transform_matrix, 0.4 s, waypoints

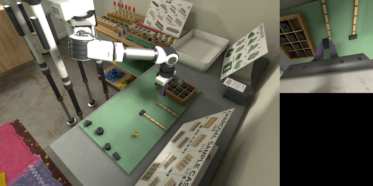R 767 7 910, -1 0 -100, -10 -99 0, 19. Base. Camera 995 -563 1526, -38 58 -72, 82 56 2
matrix: 0.994 -0.105 -0.007 0.767 -0.105 -0.995 0.000 0.007 -0.007 0.001 -1.000 0.910; gripper: 0.019
base: 0.000 0.000 0.000

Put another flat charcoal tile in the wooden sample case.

matrix: 0.988 -0.154 -0.002 0.840 -0.154 -0.988 -0.002 0.090 -0.002 0.002 -1.000 0.893; gripper: 0.001
